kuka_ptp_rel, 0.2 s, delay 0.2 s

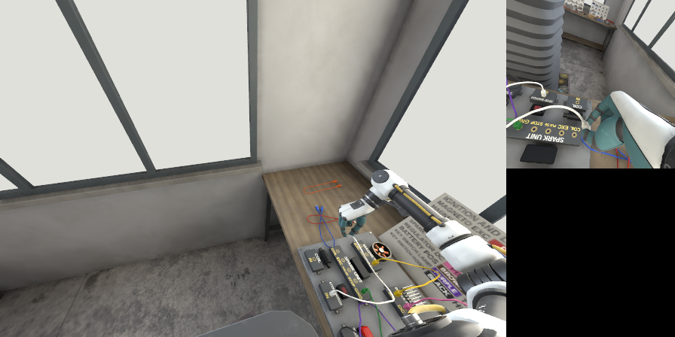R joints 3 65 88 105 -95 -66, 319 -462 146, -28 9 -95, 31 95 0, 1, tips 15 35 124, 16 57 125, 7 45 63, -10 42 56, -22 41 51. Torso joints 442. Base. Camera 84 -41 738, 75 -19 -63, -25 -97 -1

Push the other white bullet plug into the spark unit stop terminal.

PTP_REL {A1 -5.22, A2 1.01, A3 -0.48, A4 2.84, A5 0.52, A6 -0.42}
GRIP(0.0)
